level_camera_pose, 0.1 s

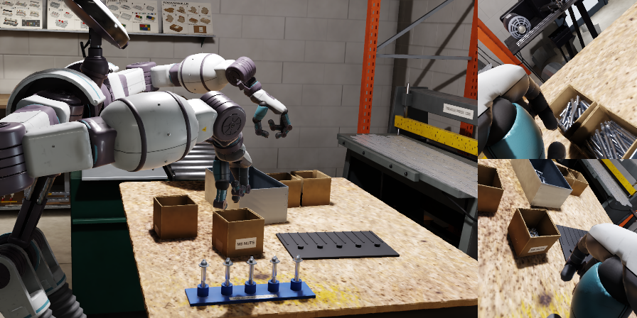R -2 414 1388, 1 100 -1, 40 0 92, 31, tips 24 23 135, 24 93 137, 9 54 93. L 129 393 2150, 0 100 0, -100 0 0, 8, tips 24 -38 133, 26 -79 136, 9 -54 93. Base. Camera 615, 1 21 98, 100 -4 0
R499603597501600499540500592031t500500500i500500500m500500500 L532598787500600500400500500008t500500500i500500500m500500500 B500500500

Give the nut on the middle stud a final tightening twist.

R495599600500600500539500592031
